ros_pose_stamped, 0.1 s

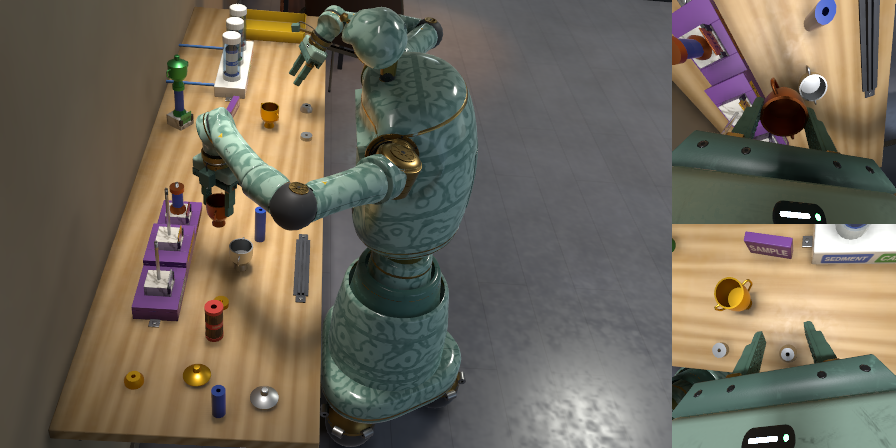R 340 -497 117, 49 13 -86, 26 -97 0, 54. L 491 234 168, -1 1 -100, -82 57 1, 55. Base. Camera 314 1604 1259, -6 -77 -63, -100 0 9
right_pose: {position: {x: 0.3401, y: -0.4967, z: 0.1170}, orientation: {x: -0.957, y: -0.125, z: -0.258, w: 0.035}}
right_gripper: {position: 0.0544}
left_pose: {position: {x: 0.4914, y: 0.2336, z: 0.1677}, orientation: {x: 0.462, y: -0.887, z: -0.005, w: 0.001}}
left_gripper: {position: 0.0554}
base: {forward: 0.0000, left: 0.0000, turn_left: 0.000}

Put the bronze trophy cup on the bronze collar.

right_pose: {position: {x: 0.3399, y: -0.4965, z: 0.1171}, orientation: {x: -0.957, y: -0.125, z: -0.259, w: 0.036}}
left_pose: {position: {x: 0.5283, y: 0.2007, z: 0.1772}, orientation: {x: 0.516, y: -0.857, z: -0.003, w: -0.002}}
left_gripper: {position: 0.0456}
base: {forward: -0.0001, left: 0.0000, turn_left: 0.000}
